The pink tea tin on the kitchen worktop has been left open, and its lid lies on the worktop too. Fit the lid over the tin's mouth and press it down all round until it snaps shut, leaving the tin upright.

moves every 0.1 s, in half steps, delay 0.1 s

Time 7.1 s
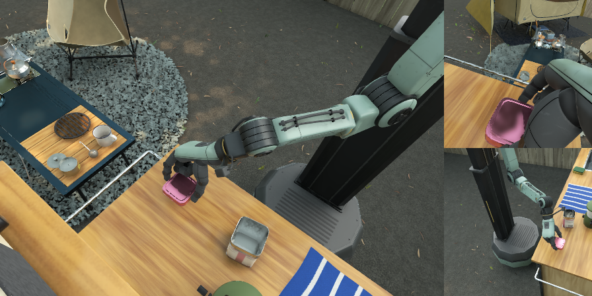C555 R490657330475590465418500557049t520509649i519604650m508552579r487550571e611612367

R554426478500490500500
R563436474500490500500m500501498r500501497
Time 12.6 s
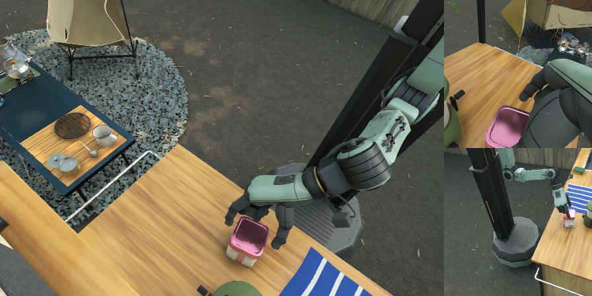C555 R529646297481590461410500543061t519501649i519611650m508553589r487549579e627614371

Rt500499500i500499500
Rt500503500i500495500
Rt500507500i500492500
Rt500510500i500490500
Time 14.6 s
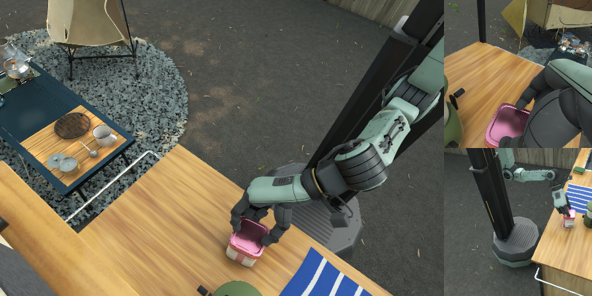C555 R529648298481589459409500542031t521521648i520590649m508552590r486549580e627614372

R501556497t497500501i499501501
R501560497i499500501
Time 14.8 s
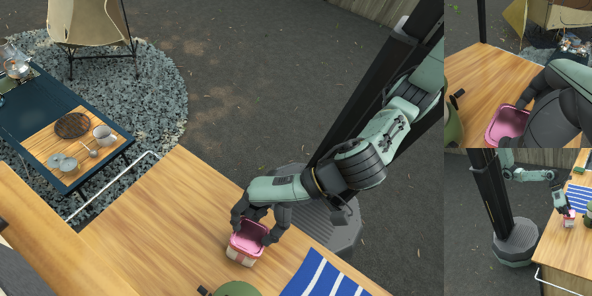C555 R529649298480589458409500542031t522521648i521590649m508552590r486549580e627614372

Rt497504500i499496500m500500498r500500498
Rt498508499i500492499m500499496r500500496
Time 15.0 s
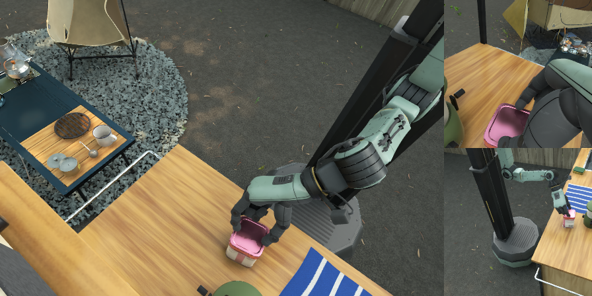C555 R529649298480589458409499542031t523521648i521590650m508553589r486549580e628614372

Rt497509499
R500560494i499493499m500500496r500500497
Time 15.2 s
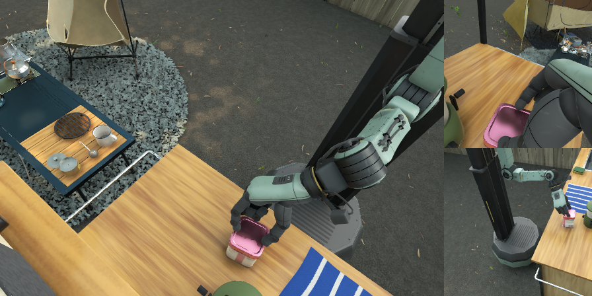C555 R529649298480589458409499542031t523521648i521589649m508552586r487549577e628614372

R500544494t497504501i499498501m500500498
R500518494t497488503i498514503m500500501r500500501
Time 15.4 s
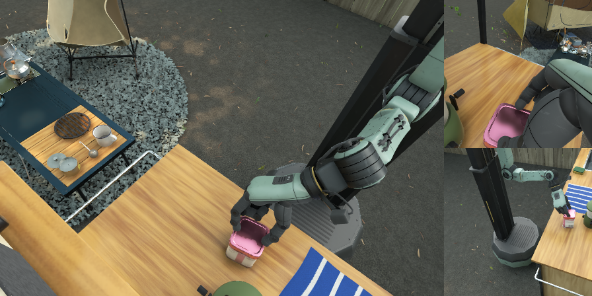C555 R529648298481589459409500542030t523522649i521590650m508552585r487549575e628614372

R501486497t497475501i498530500m500500504r500500504
R504456505t498469500i499535498m500501505
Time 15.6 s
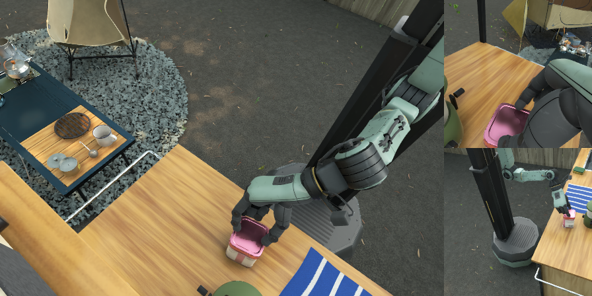C555 R529648298482590461410500543046t521512651i520603652m508552586r487549577e627615372

R510432522t499475497i500524496
R520432542i500509497
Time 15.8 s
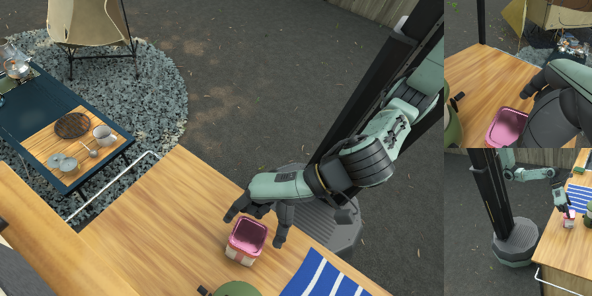C555 R530640299481590461410500543076t520493649i520624649m508553589r486549579e627615372

R523446549
R522458547i500501500
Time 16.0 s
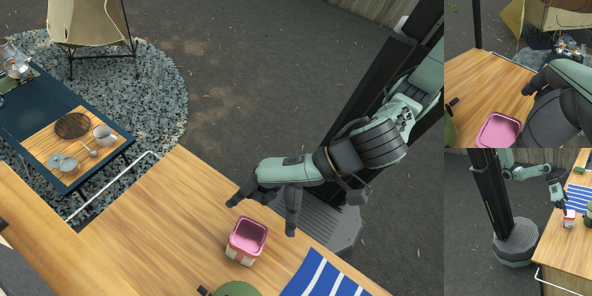C555 R533633306481590461410500543081t520487647i520621650m508553590r486549579e630614375

R518470542i500503499
R516476537
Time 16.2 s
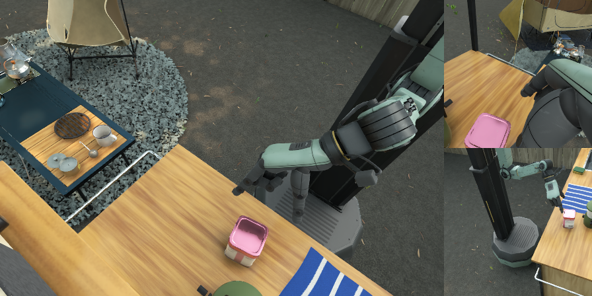C555 R535630310481590461410500543082t520487647i520624649m508553590r486549579e633614377

R512484526
hold
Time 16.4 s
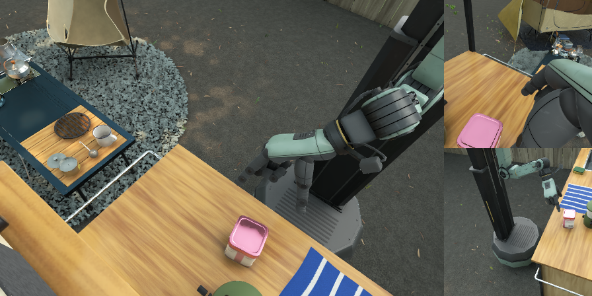C555 R536628313481590461410500543083t520487647i520625648m508553590r486549579e634614379

hold
R499502498
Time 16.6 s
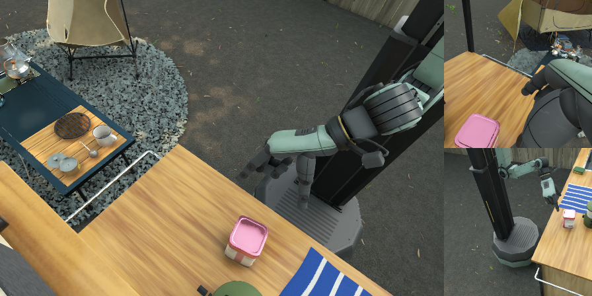C555 R536628313481590461410500543083t520487647i520625648m508553590r486549579e634614379

hold
hold
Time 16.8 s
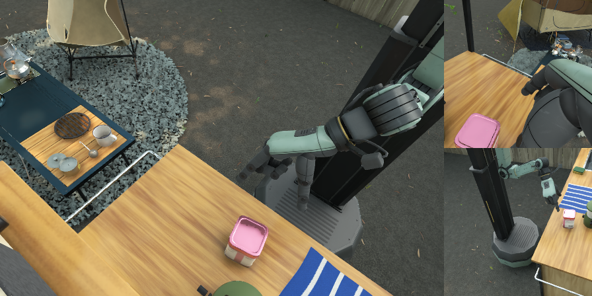C555 R536628313481590461410500543083t520487647i520625648m508553590r486549579e634614379

hold
hold
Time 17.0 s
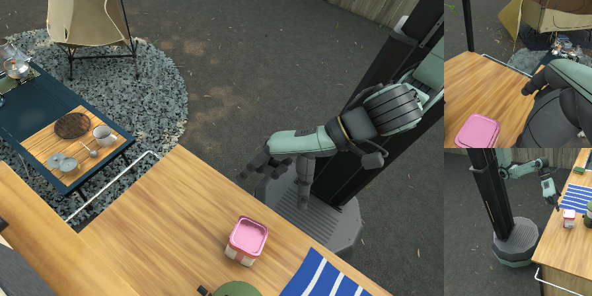C555 R536628313481590461410500543083t520487647i520625648m508553590r486549579e634614379

hold
hold
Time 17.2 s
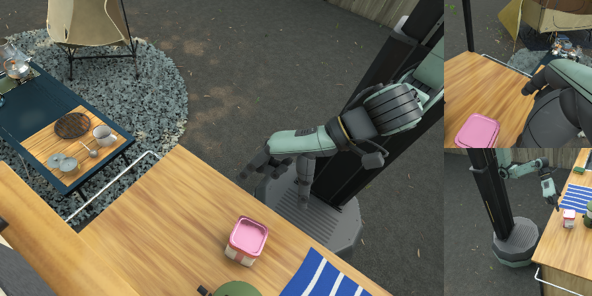C555 R536628313481590461410500543083t520487647i520625648m508553590r486549579e634614379

hold
hold
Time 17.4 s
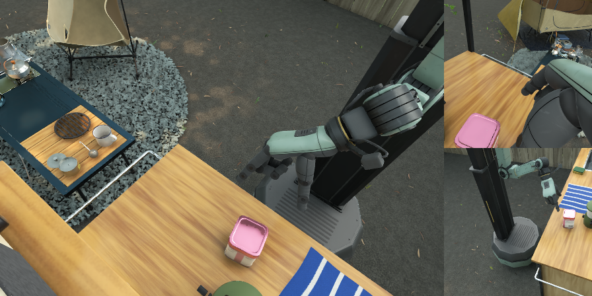C555 R536628313481590461410500543083t520487647i520625648m508553590r486549579e634614379

hold
hold
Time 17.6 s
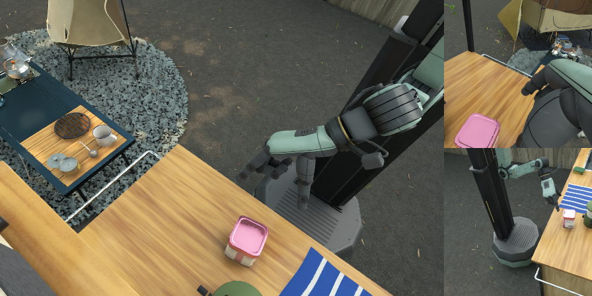C555 R536628313481590461410500543083t520487647i520625648m508553590r486549579e634614379

hold
hold
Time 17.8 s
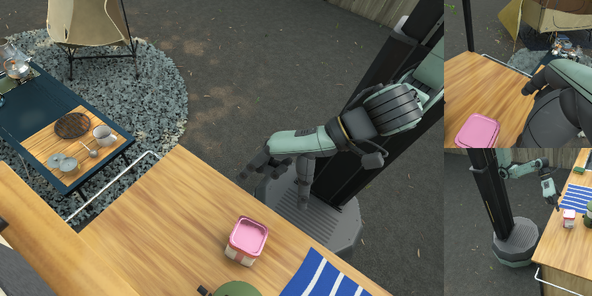C555 R536628313481590461410500543083t520487647i520625648m508553590r486549579e634614379

hold
hold
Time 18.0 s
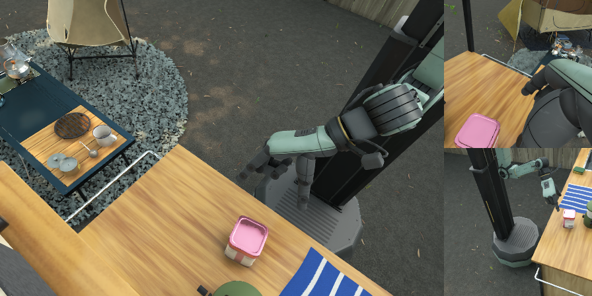C555 R536628313481590461410500543083t520487647i520625648m508553590r486549579e634614379

done
